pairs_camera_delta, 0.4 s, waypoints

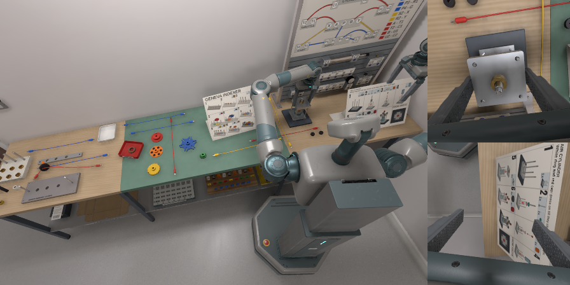R 968 -278 1136, 8 57 82, -2 -82 58, 128. L 574 -260 1404, 8 57 82, -98 19 -4, 91. Base. Camera 1192, -8 -57 -82

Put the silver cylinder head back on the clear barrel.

R: position x=+0 y=+0 z=+0 | L: position x=+1 y=+6 z=+8 grip=-10 | base forward=+0 left=+0 turn_left=+0.0
